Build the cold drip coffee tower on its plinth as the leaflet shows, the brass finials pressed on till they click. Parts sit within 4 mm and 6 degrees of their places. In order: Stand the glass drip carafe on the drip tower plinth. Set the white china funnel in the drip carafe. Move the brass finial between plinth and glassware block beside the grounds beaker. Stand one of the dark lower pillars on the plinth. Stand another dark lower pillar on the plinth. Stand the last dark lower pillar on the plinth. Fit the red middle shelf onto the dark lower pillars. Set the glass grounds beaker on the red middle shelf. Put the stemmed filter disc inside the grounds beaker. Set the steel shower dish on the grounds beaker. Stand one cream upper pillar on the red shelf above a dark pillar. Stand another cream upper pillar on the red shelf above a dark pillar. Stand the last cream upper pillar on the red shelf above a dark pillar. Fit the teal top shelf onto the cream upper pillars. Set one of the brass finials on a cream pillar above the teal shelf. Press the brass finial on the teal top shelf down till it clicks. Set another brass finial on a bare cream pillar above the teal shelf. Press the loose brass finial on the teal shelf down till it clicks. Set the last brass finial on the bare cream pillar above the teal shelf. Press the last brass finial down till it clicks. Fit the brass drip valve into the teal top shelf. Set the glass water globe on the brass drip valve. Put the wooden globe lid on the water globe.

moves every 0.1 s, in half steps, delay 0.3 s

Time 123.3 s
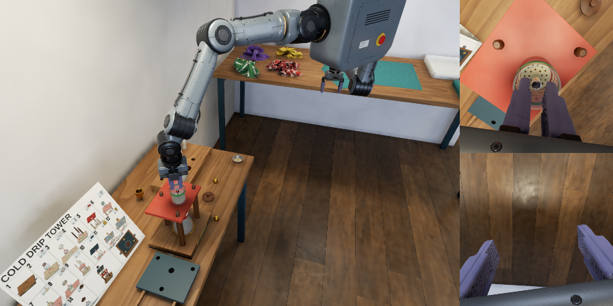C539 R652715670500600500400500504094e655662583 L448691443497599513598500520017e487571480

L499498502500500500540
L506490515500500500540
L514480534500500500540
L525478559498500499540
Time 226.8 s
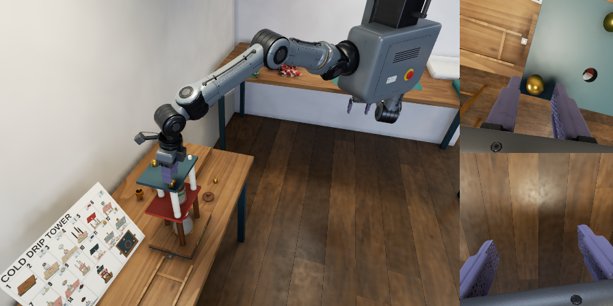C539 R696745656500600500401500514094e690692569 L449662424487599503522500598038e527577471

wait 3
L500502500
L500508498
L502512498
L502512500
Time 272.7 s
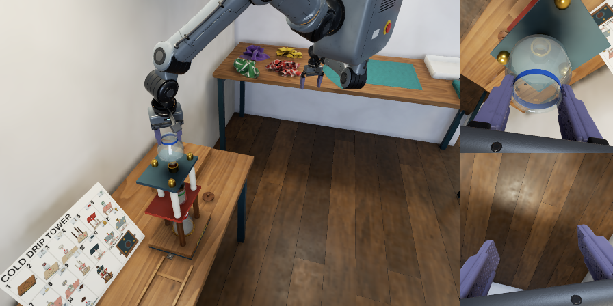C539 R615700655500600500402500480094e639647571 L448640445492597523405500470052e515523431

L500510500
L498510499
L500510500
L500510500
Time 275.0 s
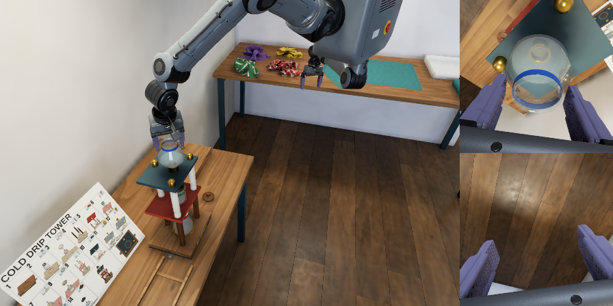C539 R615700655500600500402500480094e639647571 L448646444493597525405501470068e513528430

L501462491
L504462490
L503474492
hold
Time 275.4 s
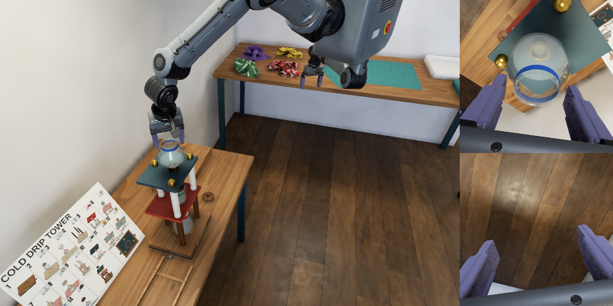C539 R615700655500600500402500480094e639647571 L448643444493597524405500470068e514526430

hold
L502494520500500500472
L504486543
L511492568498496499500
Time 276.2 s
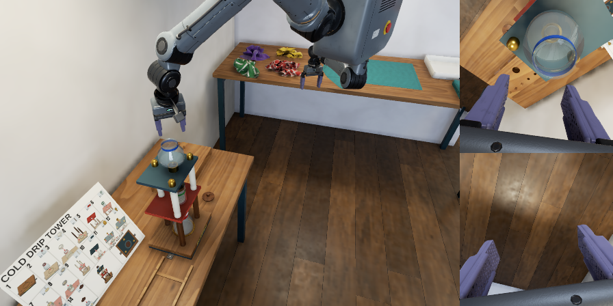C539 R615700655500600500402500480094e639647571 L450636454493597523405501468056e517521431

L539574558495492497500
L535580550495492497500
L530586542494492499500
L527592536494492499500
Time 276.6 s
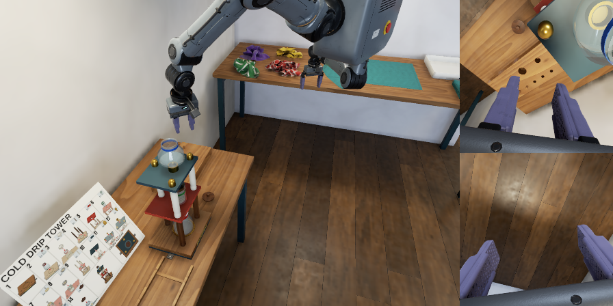C539 R615700655500600500402500480094e639647571 L458648470494598519408501462040e513526431

L524594529495490497500
L521596527495490497500
L517598525492492497500
L514598523494492499500
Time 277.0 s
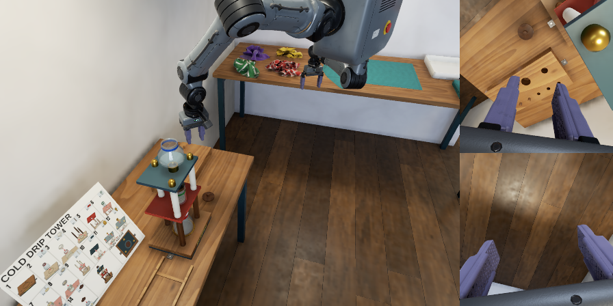C539 R615700655500600500402500480094e639647571 L465668479494599514410501456040e504541432

L511598524495492497500
L511598521495492497500
L509600520494492499500
L508600517494492499500
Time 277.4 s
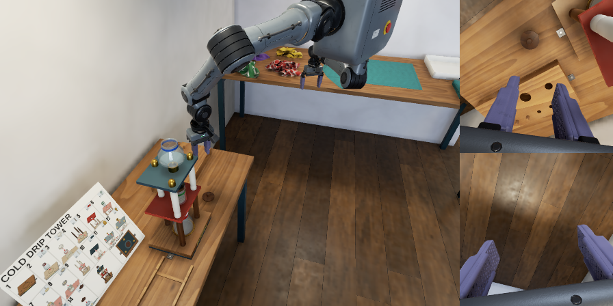C539 R615700655500600500402500480094e639647571 L468690485496599509414501450040e499564433

L507600516495492497500
L503600514495490497500
L503600511494492499500
L503598511494494499500
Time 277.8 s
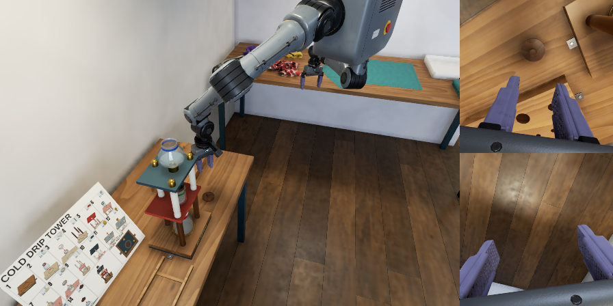C539 R615700655500600500402500480094e639647571 L470710488498600505417501445040e499588439

L504594509496494500500
L500576507
L500554504
L499528502
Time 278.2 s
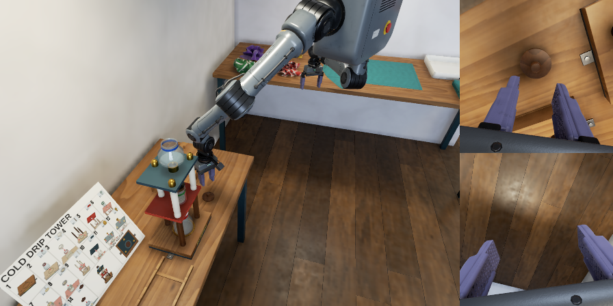C539 R615700655500600500402500480094e639647571 L471735491500600501420501439040e502608450

hold
hold
hold
hold
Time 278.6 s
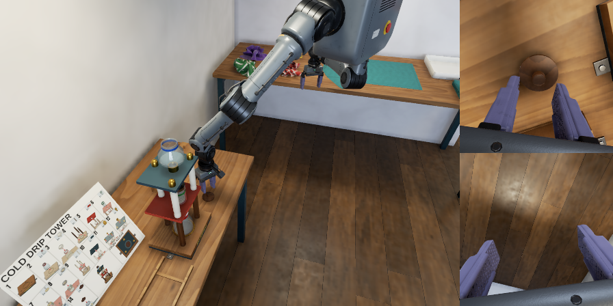C539 R615700655500600500402500480094e639647571 L471745493500600500421500439040e504617458

hold
L498512499
L498526496
L500534500
L500534500498502499500
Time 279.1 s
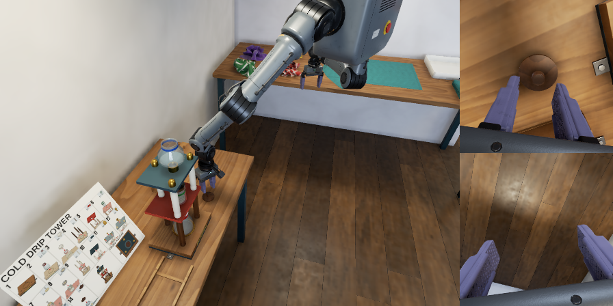C539 R615700655500600500402500480094e639647571 L471745492500600500421500439040e504617458

L501530498
L500522500500500500500
hold
L500502500
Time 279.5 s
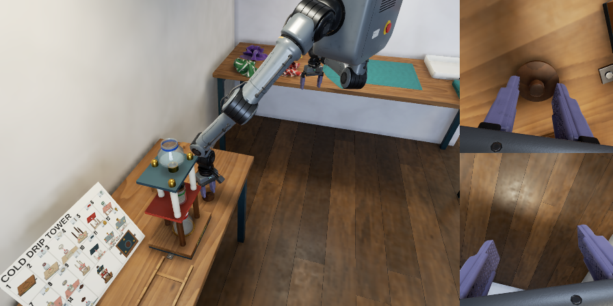C539 R615700655500600500402500480094e639647571 L471753492500600500421500439040e506622464

L498500499
L498500499500500500467
L500500500
hold
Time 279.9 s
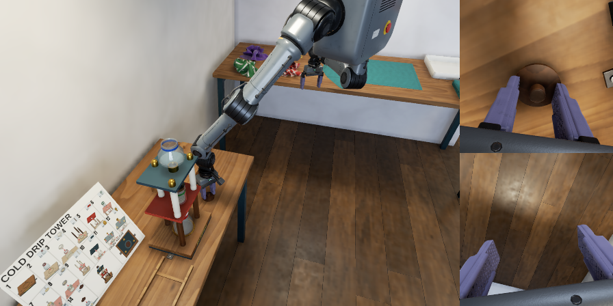C539 R615700655500600500402500480094e639647571 L471755492500600500421500439040e507624467

hold
hold
hold
hold
hold
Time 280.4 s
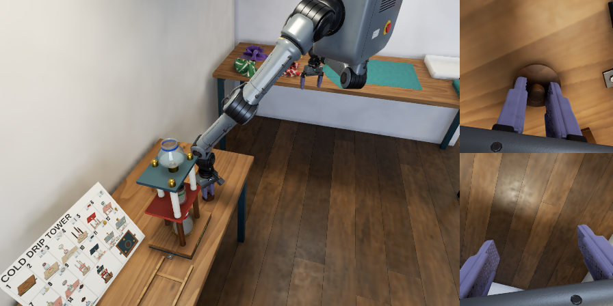C539 R615700655500600500402500480094e639647571 L471755492500600500421500439018e507624468

L503480499
L506454499
L508426495
L512408496
L515400495
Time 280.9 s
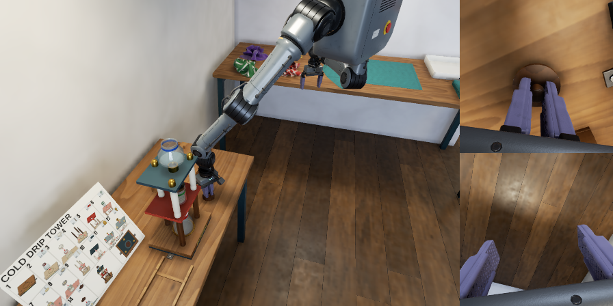C539 R615700655500600500402500480094e639647571 L471754492500600500421500439016e506623465

L513396494
L510396492
L508398491e481416459
L506398487
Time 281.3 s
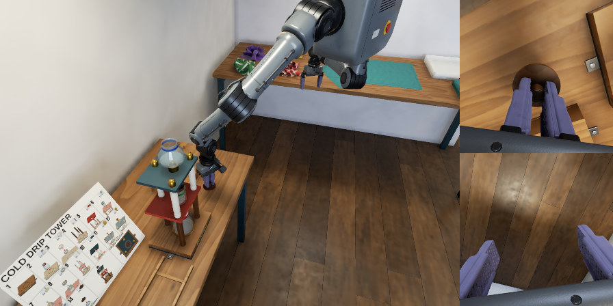C539 R615700655500600500402500480094e639647571 L473737491500600500421500439016e503609449

L502398485
L497398482
L493398481
L489400479
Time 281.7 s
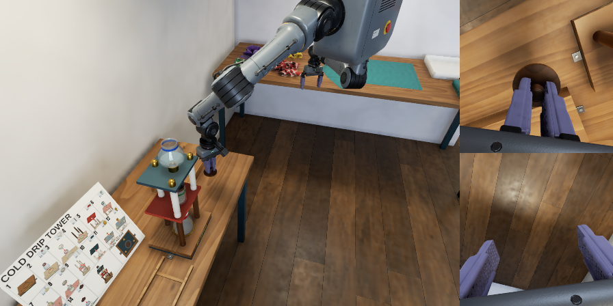C539 R615700655500600500402500480094e639647571 L475714489500600500421500439016e499591439

L487402475
L480402471
L474406470
L471408468
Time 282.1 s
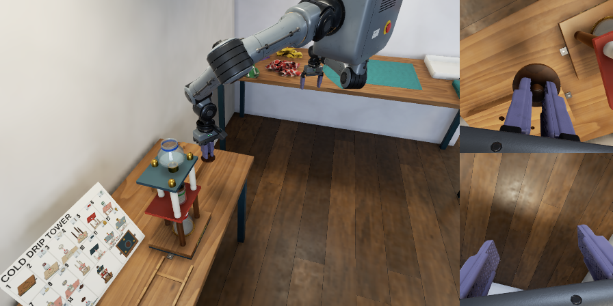C539 R615700655500600500402500480094e639647571 L474688485500600500421500439016e498570434

L468410464
L464412459
L463412458
L467412455
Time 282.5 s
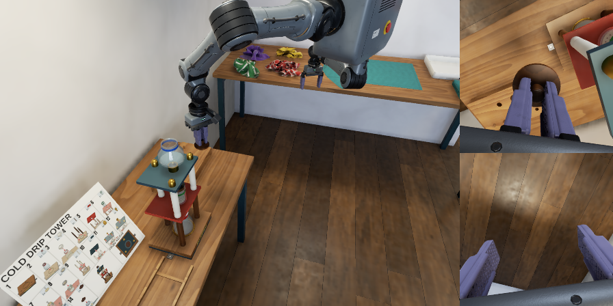C539 R615700655500600500402500480094e639647571 L469666478500600500421500439016e501548432

L468416454
L466426441
L462440429
L458460420
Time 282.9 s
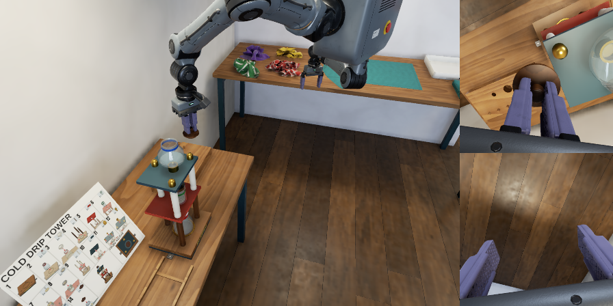C539 R615700655500600500402500480094e639647571 L461646468500600500421500439016e508531432

L459482418
L468508438
L481524462
L491520485
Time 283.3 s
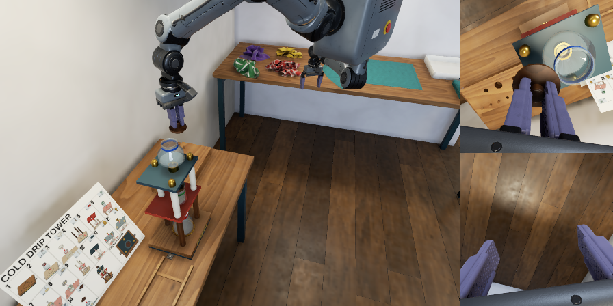C539 R615700655500600500402500480094e639647571 L453633453500600500421500439016e513523433

hold
L500500500
hold
hold
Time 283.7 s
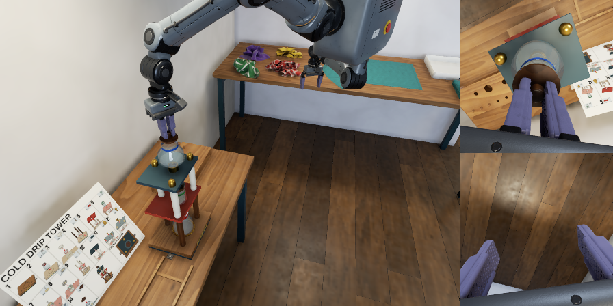C539 R615700655500600500402500480094e639647571 L448635444500600500421500439016e511526433

hold
L500502500
L500506500
L498508499
L497508501
L499508502
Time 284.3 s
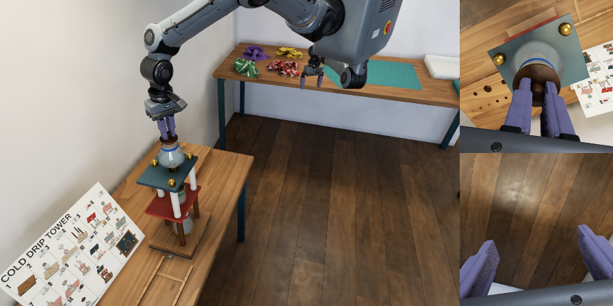C539 R615700655500600500402500480094e639647571 L448636444500600500421500439016e511526433

L500510500
L500510500
L500508500
L500506500
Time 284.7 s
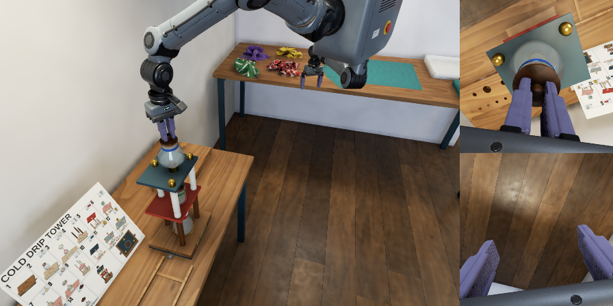C539 R615700655500600500402500480094e639647571 L448638444500600500421500439016e511527432

hold
hold
L500500500500500500516
hold
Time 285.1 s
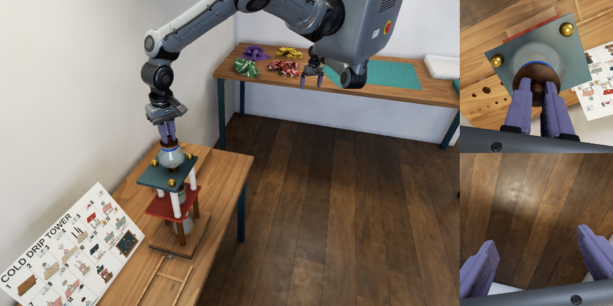C539 R615700655500600500402500480094e639647571 L448640444500600500421500439016e510528432

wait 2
L500498500
L500488500
L500476500
L500470500
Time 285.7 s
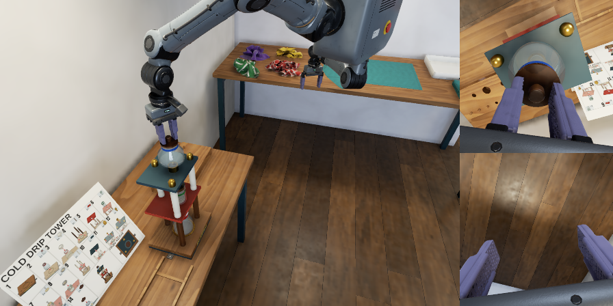C539 R615700655500600500402500480094e639647571 L448640444500600500421500439032e510528432

L500472500
L500482500
hold
hold
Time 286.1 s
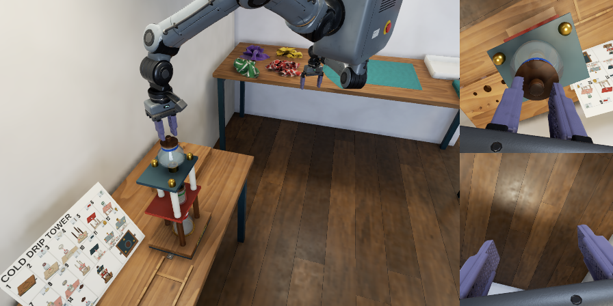C539 R615700655500600500402500480094e639647571 L448636444500600500421500439032e512525432

hold
L490496512500500500540
L476490527500500500540
L458484544500500500540
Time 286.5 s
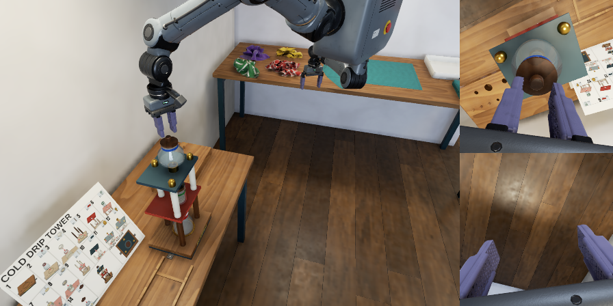C539 R615700655500600500402500480094e639647571 L448633444500600500421500439032e512524433

L448480557500500500540
L444478564500500500540
L441478564500500500540
L442478563500500500535e452502557
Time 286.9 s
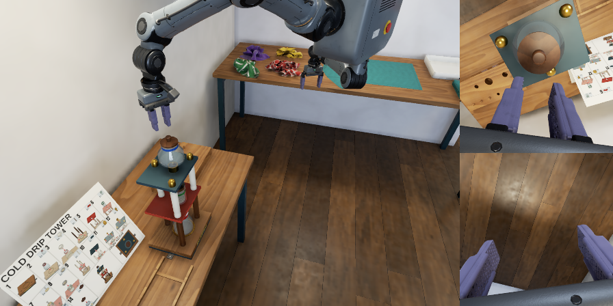C539 R615700655500600500402500480094e639647571 L441630451500600500421500439037e508526435

L446478560
L458482549
L472490534
L484494518
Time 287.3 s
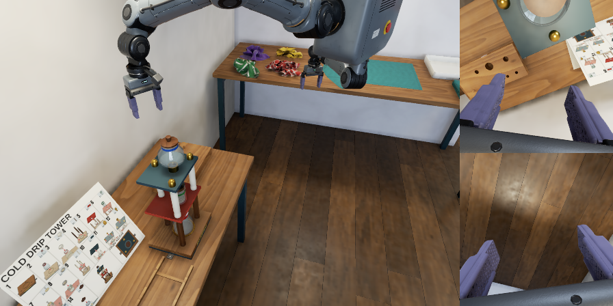C539 R615700655500600500402500480094e639647571 L428625465501600500421500439073e498529445

hold
hold
hold
hold
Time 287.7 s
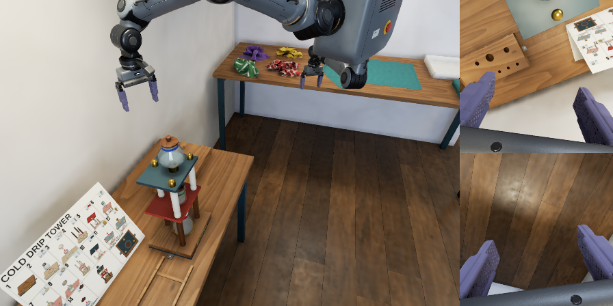C539 R615700655500600500402500480094e639647571 L423623472500600500421500439094e492528454

hold
hold
hold
hold
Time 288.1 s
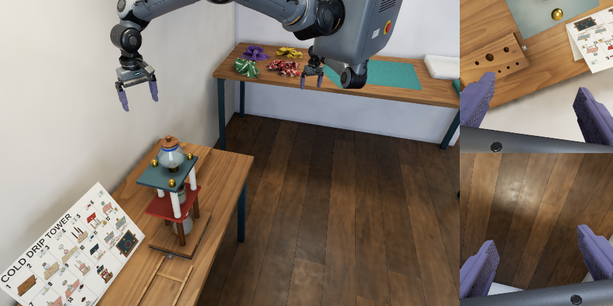C539 R615700655500600500402500480094e639647571 L423623471500600500421500439094e492528454

hold
hold
hold
hold
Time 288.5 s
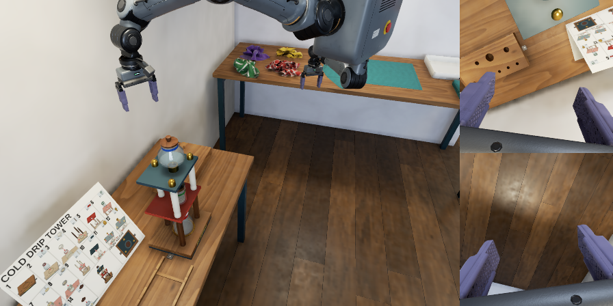C539 R615700655500600500402500480094e639647571 L423623471500600500421500439094e492528454

done
